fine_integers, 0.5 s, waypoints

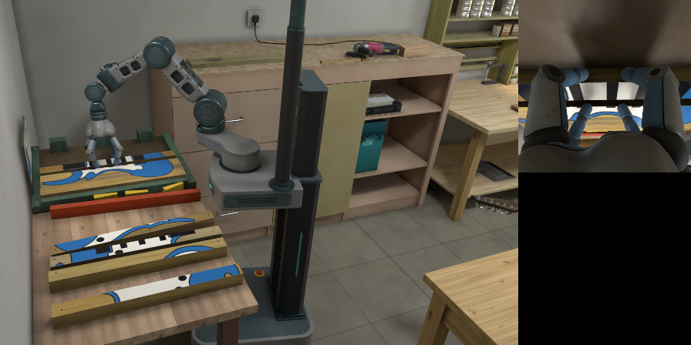R 560 -145 883, -6 23 -97, -85 50 18, 80, tips 0 -50 158, 50 0 157, 0 49 157, -48 0 157. Base. Camera 285 1530 1770, -17 -86 -49, -99 16 6
56004,-14500,88301,-14943,26758,3607,8014,0,-4984,15756,5004,0,15702,0,4930,15704,-4830,0,15703,0,0,0

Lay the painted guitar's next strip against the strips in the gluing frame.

55489,-12307,88431,-14872,26616,4194,7976,0,-4912,15749,4908,0,15806,0,5006,15707,-4964,0,15728,-6,0,3
